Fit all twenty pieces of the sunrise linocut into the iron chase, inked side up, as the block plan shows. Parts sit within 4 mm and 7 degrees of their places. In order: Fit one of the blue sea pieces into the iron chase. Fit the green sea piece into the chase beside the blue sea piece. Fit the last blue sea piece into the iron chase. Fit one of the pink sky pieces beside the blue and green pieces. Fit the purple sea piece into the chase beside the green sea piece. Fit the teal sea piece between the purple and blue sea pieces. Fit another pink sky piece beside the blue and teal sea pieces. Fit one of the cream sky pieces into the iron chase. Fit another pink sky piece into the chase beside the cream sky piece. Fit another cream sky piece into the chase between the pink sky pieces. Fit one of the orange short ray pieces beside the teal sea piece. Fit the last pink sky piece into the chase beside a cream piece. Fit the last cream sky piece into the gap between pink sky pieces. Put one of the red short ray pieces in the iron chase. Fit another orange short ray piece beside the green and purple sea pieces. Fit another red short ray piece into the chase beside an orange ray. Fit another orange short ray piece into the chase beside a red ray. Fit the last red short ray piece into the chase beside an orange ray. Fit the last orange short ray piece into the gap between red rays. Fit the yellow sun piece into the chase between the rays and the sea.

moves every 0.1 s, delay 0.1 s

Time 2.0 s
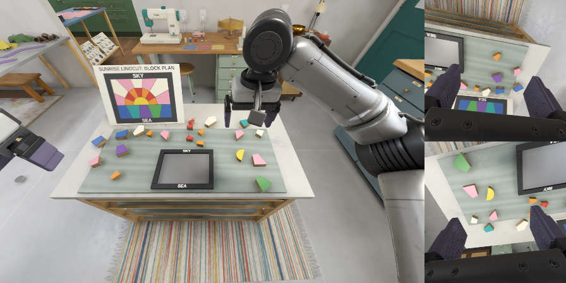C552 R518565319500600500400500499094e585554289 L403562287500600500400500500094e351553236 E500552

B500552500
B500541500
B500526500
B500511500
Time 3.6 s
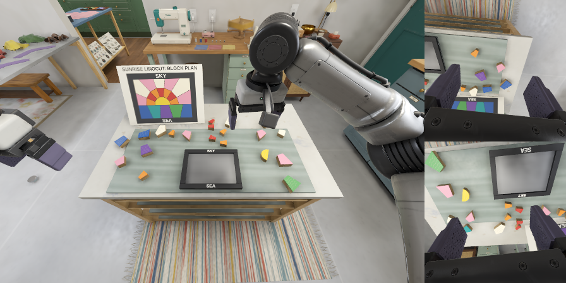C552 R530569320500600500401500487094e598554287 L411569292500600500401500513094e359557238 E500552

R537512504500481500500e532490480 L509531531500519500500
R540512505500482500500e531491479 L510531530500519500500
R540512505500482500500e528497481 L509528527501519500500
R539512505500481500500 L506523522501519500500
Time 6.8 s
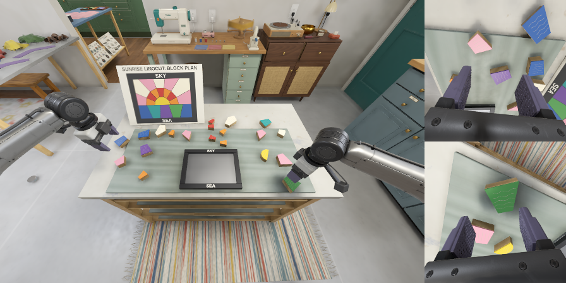C552 R584627310500600500416500446066e641574253 L401613340508599509510490599066e369572259 E500552

R499509496500520500500 L482526530505517500500
R499505498500524500500 L484525528505517500500
R500501500500530500500 L486523525505517500500
R500499500500537500500 L489518520506517501500
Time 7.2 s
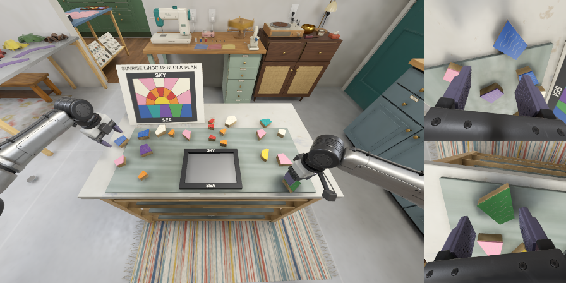C551 R583628307500600500403500475066e640573249 L393621353512598513536484592066e374575266 E500552

R500500500500543500500 L492514515506516501500
R500500500500545500500e500498500 L495510510505514501500
R500500500500545500500 L497508506503510501500
R500500500500541500500 L499504503502505500500
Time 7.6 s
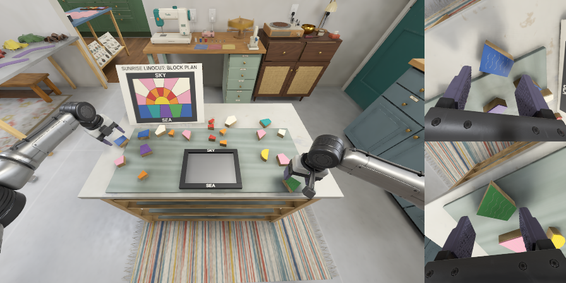C551 R583628307500600500406500534066e640574249 L389627359514597517556477580066e378578270 E500552

R500501500500534501500 L500502501501502500500
R500499500500524501500 L499499500
R500500500500515500500
R500500500500508500500
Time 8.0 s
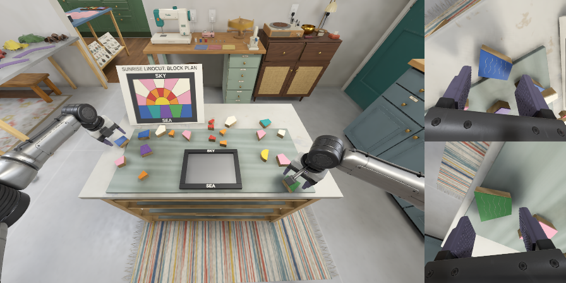C552 R584631308500600500434500575066e642578252 L389632360515597518560476577066e380582270 E500552

hold
hold
hold
L499504501
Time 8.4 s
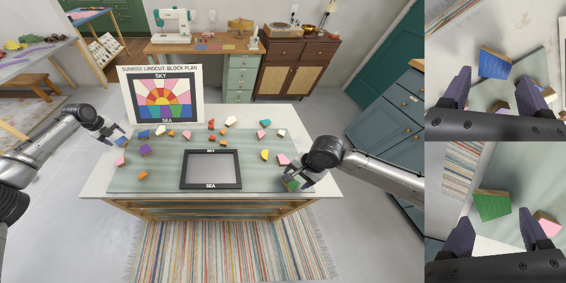C552 R584631308500600500439500579066e642578251 L389631360515597519559476577066e380582270 E500552

L499509502
L500512502
L501513502501501500500
L502513503
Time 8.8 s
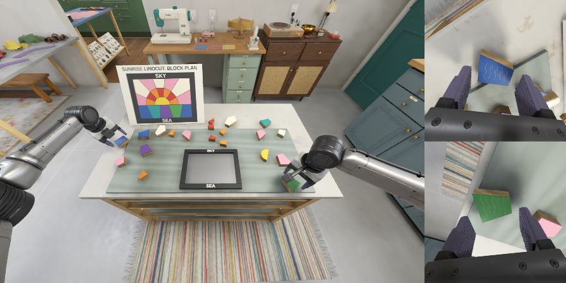C552 R584631308500600500439500579066e642578251 L389635361515597519560476577066e381583270 E500552

L502511503500500500500
L502506502
L500504501
hold
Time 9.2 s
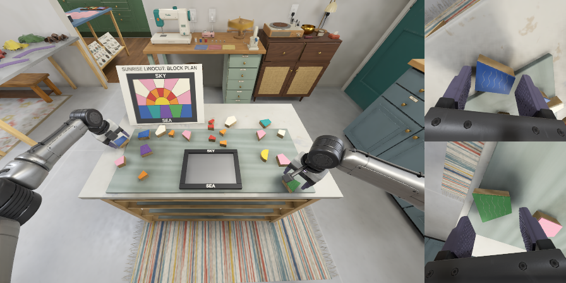C552 R584631308500600500439500579066e642578251 L389639362515597519560476576066e382585271 E500552

hold
L500500500500500500480
hold
hold
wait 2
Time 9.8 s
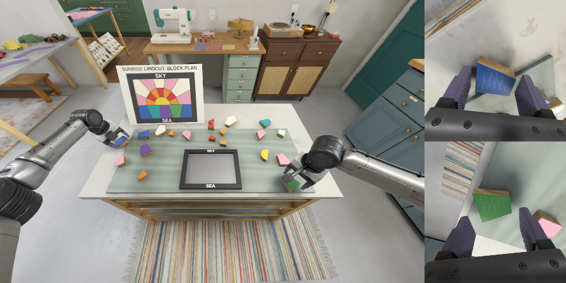C552 R584631308500600500439500579066e642578251 L389639362515597519560476576064e383586271 E500552

hold
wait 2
L500499500500500500494
L500495499
L500491500
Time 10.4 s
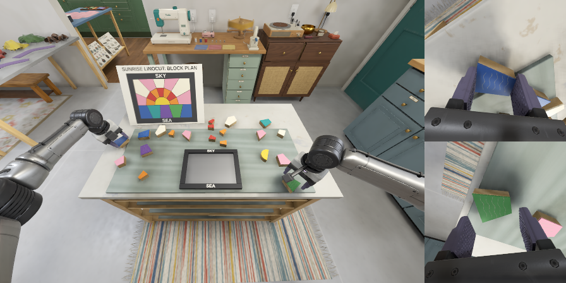C552 R584631308500600500439500579066e642578251 L389639362515597519560476576052e383586271 E500552

L500486500
L500483500
L500485500e498490501
L500491500
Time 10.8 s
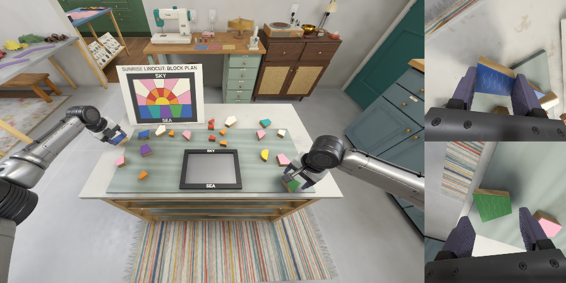C552 R584631308500600500439500579066e642578251 L389634361515597519560476576052e381583271 E500552

L500495500
hold
hold
hold
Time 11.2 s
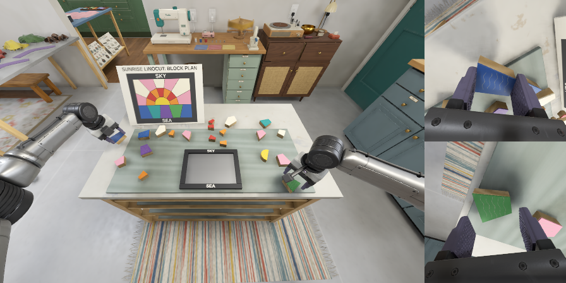C552 R584631308500600500439500579066e642578251 L389631361515597519560476576052e381581271 E500552

L507492498499498500500
L515485495499497500500
L524483491498496500500
L532487488497494500500
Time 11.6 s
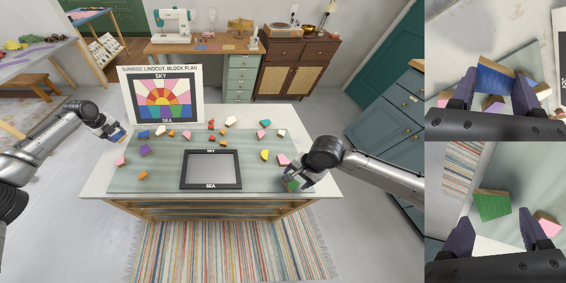C552 R584631308500600500439500579066e642578251 L393627360514597518558477578052e380580270 E500552

L541492485497494500500
L548497483497494500500e499496500
L550499482497494500500e501496501
L550499481497494500500e504499504
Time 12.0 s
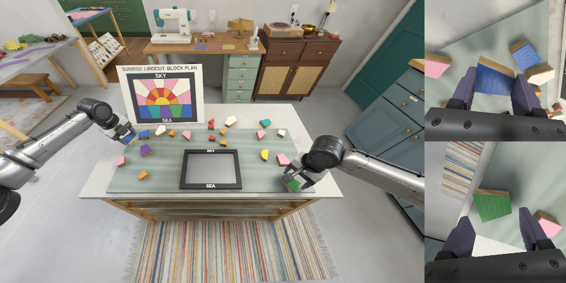C552 R584631308500600500439500579066e642578251 L411624353512598516550480584052e379578269 E500552

L550500482497494500500e506499505
L551501482497494500500
L551500482497494500500
L550500482497494501500
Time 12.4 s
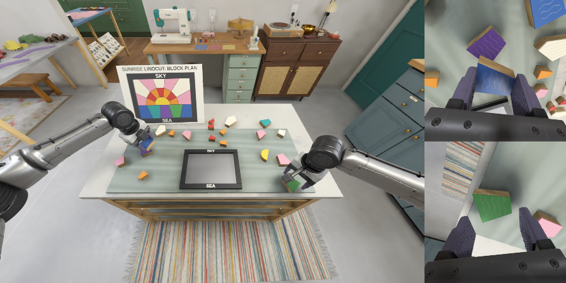C552 R584631308500600500439500579066e642578251 L433624345510599513542484589052e381578271 E500552

L550500482498494501500
L550500482498494500500e519498515
L550500481497494500500
L550500482497494501500
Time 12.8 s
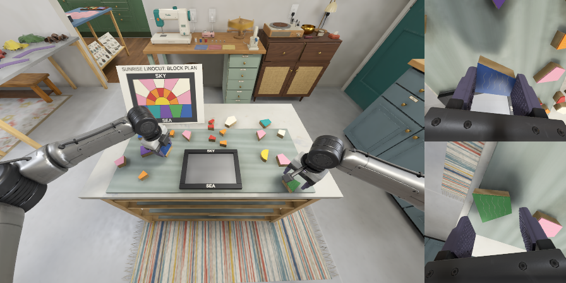C552 R584631308500600500439500579066e642578251 L454624338508599510534488593052e388578277 E500552

L550500482498494501500
L550500482498493501500
L550500482498493500500e532498517
L550500482498494500500
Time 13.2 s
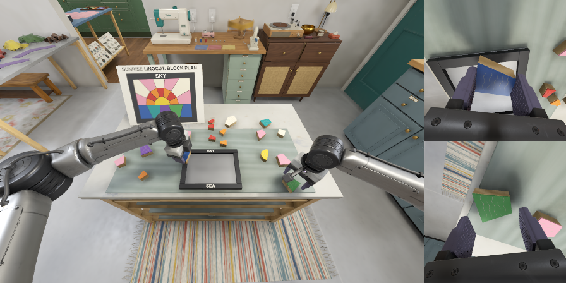C552 R584631308500600500439500579066e642578251 L476624330506600508524491597052e400578285 E500552

L550499482498494501500
L550499481497494501500
L550502481498494501500
L549504482498494501500
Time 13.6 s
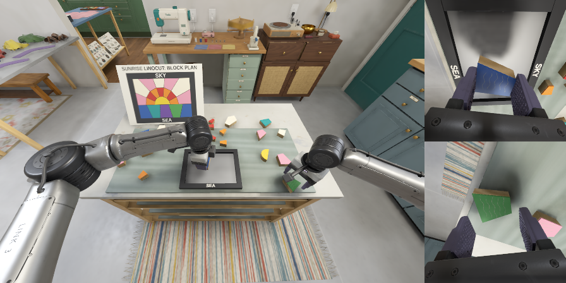C552 R584631308500600500439500579066e642577251 L497624322504600504516495599052e416577292 E500552

L545505484498494501500
L540505486498494501500
L531505488498494501500e530501503
L523505491498494501500e524499502
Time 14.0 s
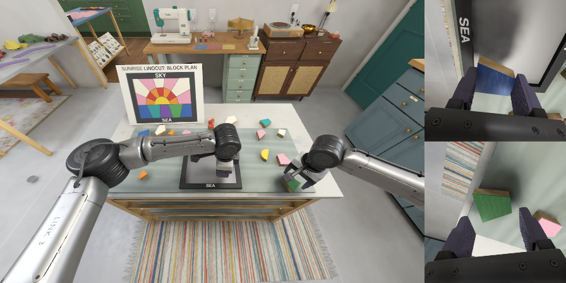C552 R584631308500600500439500579066e642577251 L516626315502600502507498600052e433579295 E500552

L515505494499495501500e516501501
L509505497499496501500
L504502498
L501501500500499500500
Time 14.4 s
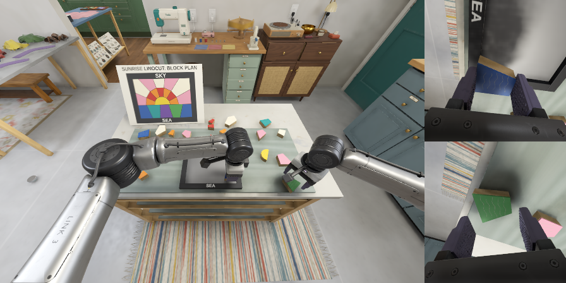C552 R584631308500600500439500579066e642578251 L522628313500600500500500600052e441580296 E500552

hold
hold
R500504500 L500503501
R500508500 L500506502
R500511500 L500509501
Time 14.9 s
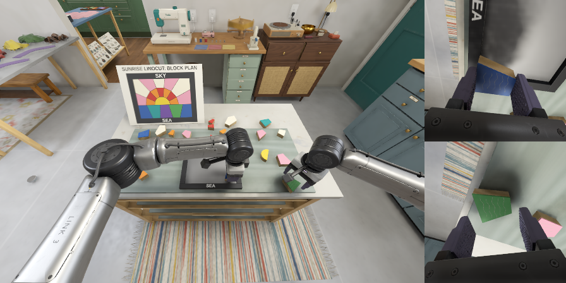C552 R584631308500600500439500579066e642578251 L522629313500600500499500600052e442581296 E500552

R500512500 L500509500
R500512500 L500511500
R500510500500500499500 L501512500
R500507500 L501510499
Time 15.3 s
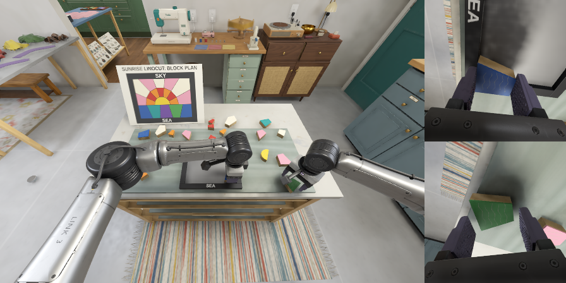C552 R584636308500600500439500579066e641580252 L522633313500600500499500600052e442583295 E500552

R500503500500500500480 L501507499
R500501500 L502504499
L502503498
hold
